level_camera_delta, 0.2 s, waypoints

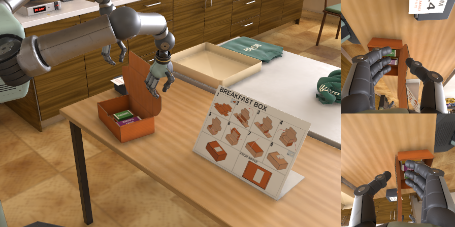R -45 766 1488, -10 98 18, -86 1 -51, 29, tips 0 -24 145, 23 23 147, 0 23 147, -23 23 147. L -261 767 1802, 12 98 -18, 85 -1 53, 30, tips 0 25 145, 23 -23 147, 0 -23 146, -23 -22 147. Base. Camera 1011, 0 51 86, 100 0 0

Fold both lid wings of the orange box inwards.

R501501500500500500501t500500500i500500500m500500500r500500501 L524500509500501500499t500499500i500500500m500500500r500499500 B500500500
